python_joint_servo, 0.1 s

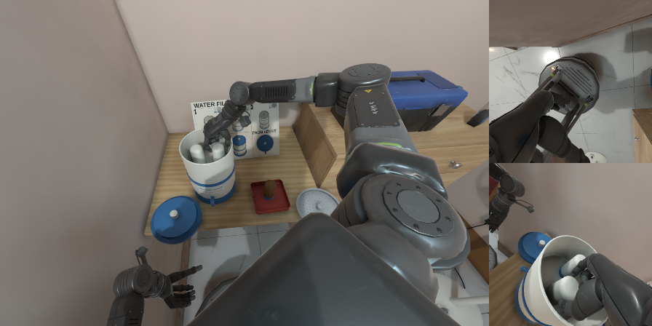R joints 90 61 -105 89 118 -47 -48, 485 -281 248, -1 0 -100, 46 89 -1, 25, tips 15 19 124, 15 75 126, 7 43 65, -9 40 58, -21 40 52. L joints 1 12 -31 93 36 -91 114, 241 18 -19, -26 -83 -50, 12 -54 83, 96, tips 15 12 123, 21 -106 124, 4 -106 125, -13 -107 122, -28 -104 102. Torso joints 385. Base. Head -39 50. Camera 51 -50 733, 50 -41 -76, -63 -77 0
right.servo_j([1.574, 1.064, -1.833, 1.562, 2.054, -0.826, -0.834])
right.gripper.move(0.025)
right.move_thumb(0.015, 0.019, 0.124)
right.move_index(0.015, 0.075, 0.126)
right.move_middle(0.007, 0.043, 0.065)
right.move_ring(-0.009, 0.040, 0.058)
right.move_little(-0.021, 0.040, 0.052)
left.servo_j([0.012, 0.206, -0.549, 1.620, 0.629, -1.592, 1.998])
left.gripper.move(0.096)
left.move_thumb(0.015, 0.012, 0.123)
left.move_index(0.021, -0.106, 0.124)
left.move_middle(0.004, -0.106, 0.125)
left.move_ring(-0.013, -0.107, 0.122)
left.move_little(-0.028, -0.104, 0.102)
torso.move(0.385)
base.move(0.000, 0.000, 0.000)
head.move(-0.688, 0.868)

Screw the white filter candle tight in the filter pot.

right.servo_j([1.761, 1.099, -2.085, 1.725, 1.780, -0.589, -0.274])
right.gripper.move(0.010)
right.move_thumb(0.017, 0.035, 0.121)
right.move_index(0.017, 0.057, 0.122)
right.move_middle(0.007, 0.044, 0.064)
right.move_ring(-0.010, 0.041, 0.057)
right.move_little(-0.021, 0.041, 0.052)
left.servo_j([0.011, 0.205, -0.548, 1.622, 0.628, -1.594, 1.998])
